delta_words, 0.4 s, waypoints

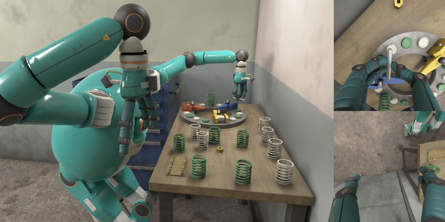R -67 217 504, 0 100 0, 30 0 95, 126, tips 0 -75 146, 12 74 147, -12 74 147. L 403 367 1335, 0 100 -2, -78 -1 -63, 4, tips 0 10 144, 12 -11 146, -12 -11 146. Base. Camera 1287, -1 31 95, 100 2 0

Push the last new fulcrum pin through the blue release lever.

R right 0 tipaway 0 L right 31 down 54 away 44 cw 4 close 4t500482491i500516492m500516493 B500500500
